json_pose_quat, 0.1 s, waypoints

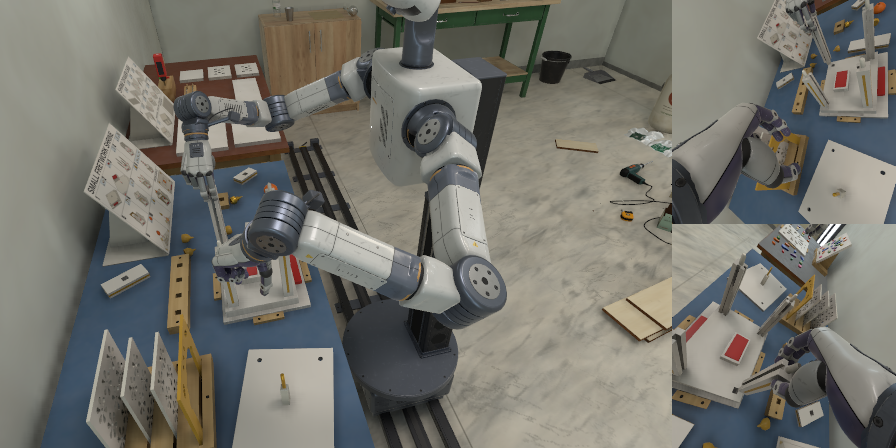R 577 -49 253, -1 1 -100, 9 100 1, 20, tips 16 30 124, 24 65 125, 6 65 125, -10 43 56, -22 42 51. L 500 380 328, 0 0 -100, -64 77 0, 42, tips 15 -18 124, 24 -75 125, 6 -75 126, -10 -40 66, -21 -39 59. Base. Camera 476 942 895, -18 -76 -63, -97 24 -1
{"right": {"position": [0.577, -0.049, 0.253], "rotation": [0.005, -0.047, -0.999, -0.005], "gripper": 0.020, "thumb": [0.016, 0.030, 0.124], "index": [0.024, 0.065, 0.125], "middle": [0.006, 0.065, 0.125], "ring": [-0.010, 0.043, 0.056], "little": [-0.022, 0.042, 0.051]}, "left": {"position": [0.500, 0.380, 0.328], "rotation": [0.002, 0.341, -0.940, 0.001], "gripper": 0.042, "thumb": [0.015, -0.018, 0.124], "index": [0.024, -0.075, 0.125], "middle": [0.006, -0.075, 0.126], "ring": [-0.010, -0.040, 0.066], "little": [-0.021, -0.039, 0.059]}, "base": [0.000, 0.000, 0.000]}

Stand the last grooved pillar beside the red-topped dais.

{"right": {"position": [0.570, -0.053, 0.249], "rotation": [0.006, -0.019, -1.000, -0.005], "gripper": 0.006, "thumb": [0.020, 0.061, 0.111], "index": [0.022, 0.048, 0.119], "middle": [0.005, 0.051, 0.119], "ring": [-0.011, 0.043, 0.056], "little": [-0.021, 0.042, 0.051]}, "left": {"rotation": [0.000, 0.337, -0.941, 0.000], "little": [-0.022, -0.039, 0.058]}}
